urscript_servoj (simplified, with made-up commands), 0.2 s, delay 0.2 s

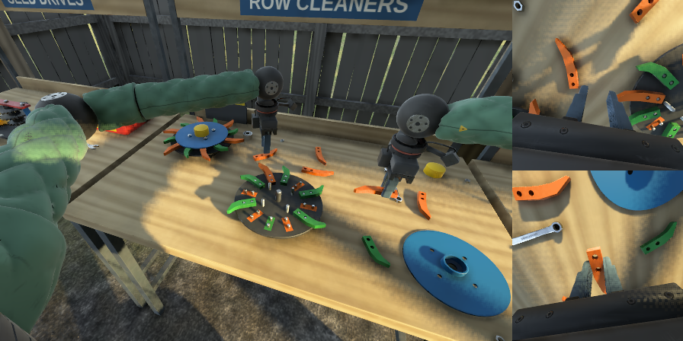R joints 106 46 -108 119 -84 79 -19, 671 -157 92, 0 0 -100, -100 1 0, 19. L joints 86 46 -84 104 88 -94 -7, 778 204 88, -1 0 -100, -90 -43 1, 32. Torso joints 594. Base. Camera 145 27 515, 74 25 -63, 31 -95 0
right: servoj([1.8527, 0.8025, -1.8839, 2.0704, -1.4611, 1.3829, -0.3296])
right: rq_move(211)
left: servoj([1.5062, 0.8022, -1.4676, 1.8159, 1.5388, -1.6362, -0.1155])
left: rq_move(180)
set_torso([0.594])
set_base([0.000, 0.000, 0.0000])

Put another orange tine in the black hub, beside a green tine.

right: servoj([1.8375, 0.6600, -1.8482, 2.1198, -1.4578, 1.3680, -0.4253])
right: rq_move(255)
left: servoj([1.4719, 0.7974, -1.4836, 1.6996, 1.4933, -1.5912, 0.0126])
set_base([0.000, 0.000, -0.0001])
